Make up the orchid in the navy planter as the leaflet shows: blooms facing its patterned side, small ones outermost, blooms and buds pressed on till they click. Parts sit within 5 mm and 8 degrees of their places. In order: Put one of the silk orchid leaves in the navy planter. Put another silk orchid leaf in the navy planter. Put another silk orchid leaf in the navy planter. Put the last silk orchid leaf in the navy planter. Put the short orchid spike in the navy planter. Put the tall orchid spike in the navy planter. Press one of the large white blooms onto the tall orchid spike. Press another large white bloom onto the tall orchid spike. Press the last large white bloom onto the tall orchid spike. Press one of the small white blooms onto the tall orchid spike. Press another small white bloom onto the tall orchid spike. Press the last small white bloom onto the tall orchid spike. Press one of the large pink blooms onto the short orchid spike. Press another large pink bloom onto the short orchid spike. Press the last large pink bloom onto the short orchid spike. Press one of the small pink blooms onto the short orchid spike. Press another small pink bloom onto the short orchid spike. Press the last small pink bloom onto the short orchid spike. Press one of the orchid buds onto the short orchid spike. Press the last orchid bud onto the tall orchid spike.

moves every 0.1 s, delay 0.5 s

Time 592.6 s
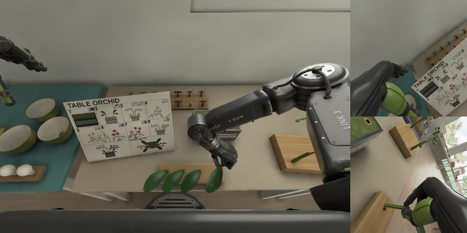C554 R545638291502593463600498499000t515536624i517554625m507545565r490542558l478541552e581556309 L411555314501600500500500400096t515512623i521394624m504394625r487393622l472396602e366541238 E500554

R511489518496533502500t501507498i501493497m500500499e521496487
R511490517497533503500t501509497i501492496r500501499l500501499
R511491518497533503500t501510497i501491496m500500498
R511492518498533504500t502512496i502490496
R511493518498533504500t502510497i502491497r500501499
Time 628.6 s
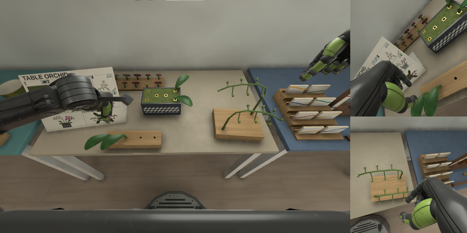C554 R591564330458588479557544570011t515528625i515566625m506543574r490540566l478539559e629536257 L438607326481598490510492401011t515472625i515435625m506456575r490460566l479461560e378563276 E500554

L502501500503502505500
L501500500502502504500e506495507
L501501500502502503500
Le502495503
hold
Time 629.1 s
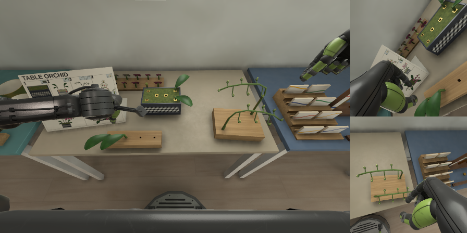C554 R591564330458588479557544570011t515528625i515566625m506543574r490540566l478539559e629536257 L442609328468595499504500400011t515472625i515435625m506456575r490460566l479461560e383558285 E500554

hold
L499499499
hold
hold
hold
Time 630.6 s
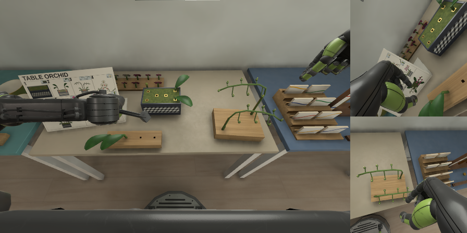C554 R591564330458588479556544570011t515528625i515566625m506543574r490540566l478539559e629537257 L443610329463593503501504400011t515472625i515435625m506456575r490460566l479461560e385556288 E500554

L500551498501500500500e509524502
L498539498
L496525498
L497512499
hold
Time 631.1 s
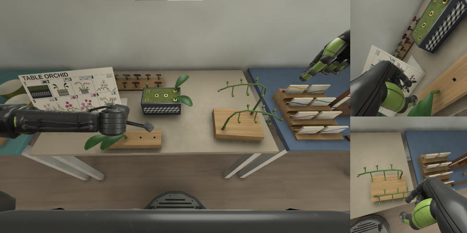C554 R591564330458588479557544570011t515528625i515566625m506543574r490540566l478539559e629536257 L443627329463593503501503400011t515472625i515435625m506456575r490460566l479461560e387563288 E500554

hold
hold
hold
L495504503
L492509506500499499500
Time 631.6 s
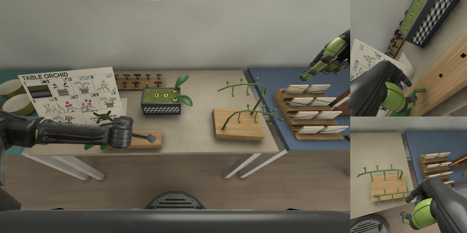C554 R591564330458588479556544570011t515528625i515566625m506543574r490540566l478539559e629536257 L442643328463593503501504400011t515472625i515435625m506456575r490460566l479461560e389571288 E500554

L491513505499499499500
L491514503
L492514501
L494512500
hold
L499501499
hold
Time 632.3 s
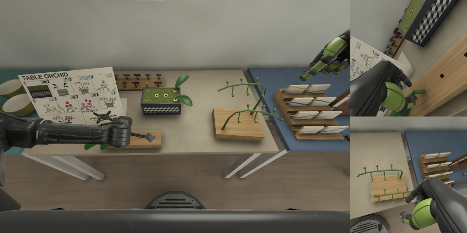C554 R591564330458588479556544570011t515528625i515566625m506543574r490540566l478539559e629536257 L440646330463593503502504400011t515472625i515435625m506456575r490460566l479461560e389572287 E500554

Lt500493500i500505500
hold
Lt500493500i500505500
Lt500494500i501506500
Lt500494500
Lt500496499i501504499l500500499
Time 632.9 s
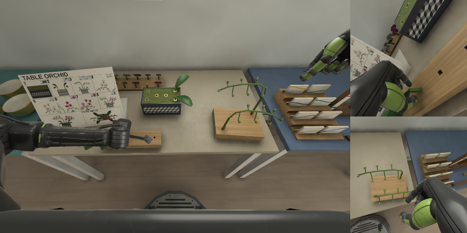C554 R591564330458588479556544570011t515528625i515566625m506543574r490540566l478539559e629536257 L438651331463593502502503400011t515472625i515435625m506456575r490460566l479461560e388574286 E500554

Lt500492496i501509496m500500497r500500498l500500498
L499500499t501487494i502515494r500500497l501500497
Lt501486495i503515494m500500497
Lm500500497r500500497l501499497
L500496499t500491497i502512496m500500497r500500497
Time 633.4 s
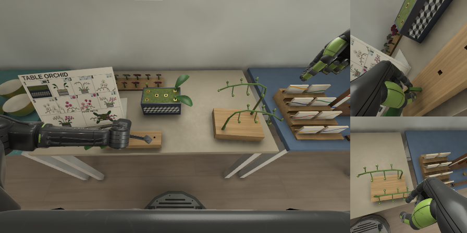C554 R591564330458588479556544570011t515528625i515566625m506543574r490540566l478539559e629536257 L438651331463593502502503400001t515464625i516441626m506456575r490460566l479461560e388574286 E500554

L499491498t499493497i501511496m500500497l500500498
L499484498t499491497i501512496m500500497r500500497l500500498e496490500
L498478498t499496499i501507498m500500497l500500498e495487500
L498478499m500500497r500500497l500499498e495488499
L498482498m500500497r499499498l500499498e496491499
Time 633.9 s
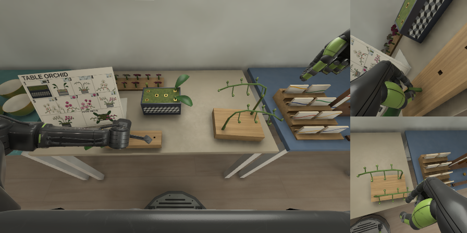C554 R591564330458588479556544570011t515528625i515566625m506543574r490540566l478539559e629536257 L438651331463593503502504400000t516461623i517443625m506456571r490460563l479461557e388574286 E500554

L499488499t500494498m500500497
L499495499
Lm500499499r500499499l500499499
hold
hold
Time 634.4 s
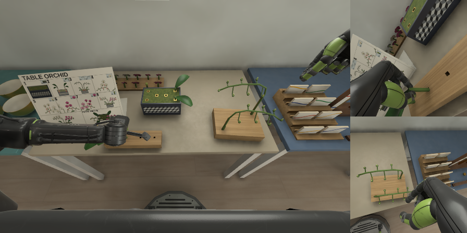C554 R591564330458588479556544570011t515528625i515566625m506543574r490540566l478539559e629536257 L437643330464593503502504400000t516462624i516443625m507456566r491460559l479460553e386569285 E500554

L502494504r500498499
L505488511
L510481522501499501500
L515477532502499503500
L518478540503498504500
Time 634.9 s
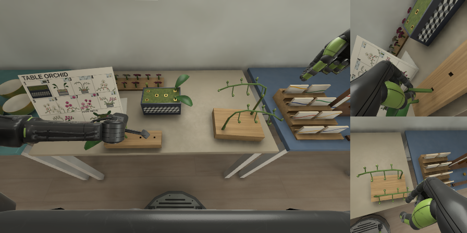C554 R591564330458588479556544570011t515528625i515566625m506543574r490540566l478539559e629536257 L437640331464593502502503400000t515462624i516444625m507455564r490459557l478459552e386568285 E500554

L520481543503498505500e532492529
L521483543503498505500
L520485544503497505500t501493498i501507498
L520488544503497505500t501491498i501509497
L521490545503498505500t501493498i501507497m500500499
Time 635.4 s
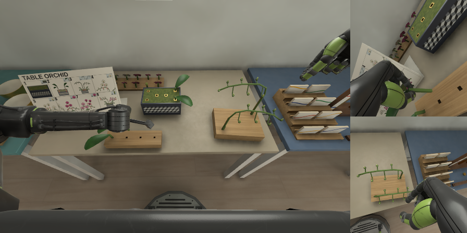C554 R591564330458588479557544570011t515528625i515566625m506543574r490540566l478539559e629536257 L441633340462592503503505400000t515462624i516444625m507455564r490457556l478458551e390566291 E500554

L520494544503498505500t501492498i501509497e543498518
L518497541t502490496i502511496e542499515
L513503528502500502500t501488496i502512496
L506509515t501487495i502514495
Lt502485495i503515494
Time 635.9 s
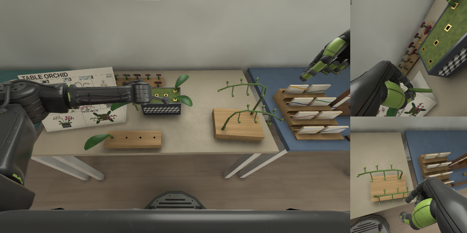C554 R591564329458588479556544570011t515528625i515566625m506543574r490540566l478539559e629536257 L452625363453588505508510401000t515461624i516444625m507455564r490457556l478458551e409564304 E500554

L499502500t501491497i502510496r500500499l500500499
Lt501495499i501506498
L499500499
L499500499l500500501
L500501497500501500500m500500501r500500501
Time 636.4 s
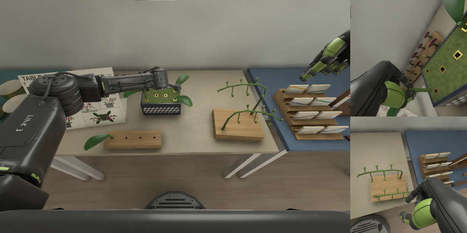C554 R591565329458588479556544570011t515528625i515566625m506543574r490540566l478539559e628536256 L460625381448585506509513401000t516461624i516444625m507455563r490457556l478458551e426565310 E500554

L501503495499503500500
L500505496
L498505498
L498504499500501500500
L498504499
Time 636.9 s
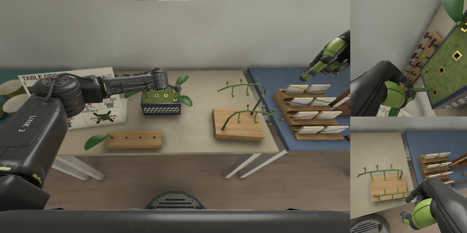C554 R591564329458588479556544570011t515528625i515566625m506543574r490540566l478539559e629536256 L460626382448585507509513401000t516462624i516444625m507455563r490457556l478458551e427565310 E500554

L498504499t501492497i501508497
Lt502491496i502510496m500500499
Lt503489496i502511496r499500499l501500499
Lt503488495i502513495
Lt503485495i502515494
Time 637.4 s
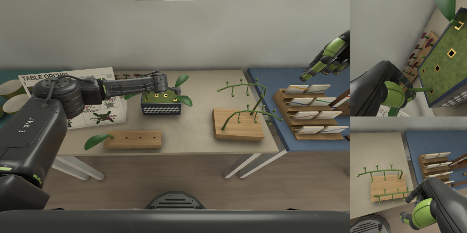C554 R591564329458588479556544570011t515528625i515566625m506543574r490540566l478539559e629536256 L461629381448585508506512401000t515462624i516444625m507455564r490457557l478458552e426566310 E500554

L499499498
L499497499
L499496499
L499496499500499501500t502491497i501509497r500499500
L500497499499499503500t502495498i501505498
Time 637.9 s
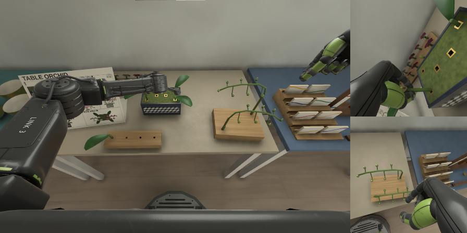C554 R591564330458588479556544570011t515528625i515566625m506543574r490540566l478539559e629536257 L460629381448585508505512401000t515461624i516444625m507455563r490457556l478458551e426567310 E500554

L501498499499499504500
L501499499499499504500t501495498m500500501l500500501
L500499499499498503500t500494498
L500499499499499502500
L500499499499499502500
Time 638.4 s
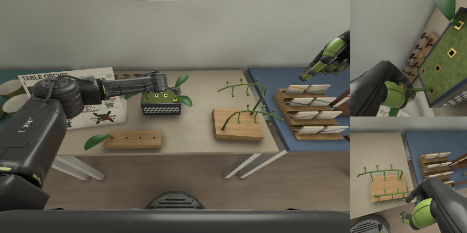C554 R591564329458588479556544570011t515528625i515566625m506543574r490540566l478539559e629536256 L460628381448585507506512401000t516461624i516445625m507455563r489457556l478458551e426566310 E500554

hold
hold
L499499499500501500500t500493498i501507498r500501500
L499499499499501500500t500492498i501508498
L498499499498501501500i501508497m500500499l501500500
